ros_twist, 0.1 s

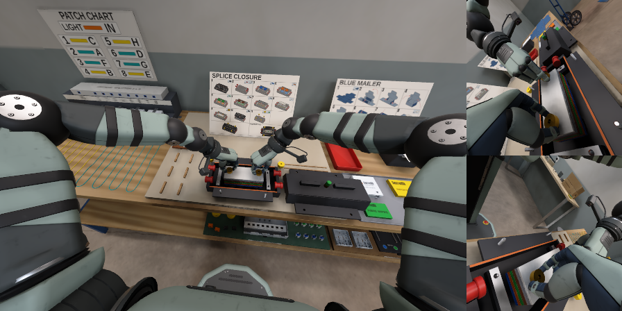R 481 -54 98, 0 0 -100, -38 92 0, 9, tips 14 24 104, 13 55 105, 6 37 53, -8 35 48. L 480 59 99, 0 0 -100, -42 91 0, 10, tips 12 -24 104, 13 -55 106, 5 -38 53, -8 -35 48. Base. Head 6 49. Camera 133 8 583, 65 7 -75, 10 -99 0

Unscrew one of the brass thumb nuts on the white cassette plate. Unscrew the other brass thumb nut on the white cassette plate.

right_twist: {linear: {x: 0.004, y: -0.008, z: 0.008}, angular: {x: 0.02, y: 0.00, z: 1.86}}
right_gripper: {position: 0.000}
right_thumb: {thumb_x: 0.000, thumb_y: 0.000, thumb_z: 0.000}
right_index: {index_x: 0.000, index_y: 0.000, index_z: 0.000}
right_middle: {middle_x: 0.000, middle_y: 0.000, middle_z: 0.000}
right_ring: {ring_x: 0.000, ring_y: 0.009, ring_z: -0.009}
left_twist: {linear: {x: 0.000, y: 0.000, z: 0.000}, angular: {x: -0.06, y: 0.05, z: 1.80}}
left_gripper: {position: 0.000}
left_thumb: {thumb_x: 0.000, thumb_y: 0.000, thumb_z: 0.000}
left_index: {index_x: 0.000, index_y: 0.000, index_z: 0.000}
left_middle: {middle_x: 0.000, middle_y: 0.000, middle_z: 0.000}
left_ring: {ring_x: 0.000, ring_y: 0.000, ring_z: 0.000}
cmd_vel: {linear: {x: 0.000, y: 0.000}, angular: {z: 0.00}}
head: {pan: 0.00, tilt: 0.00}
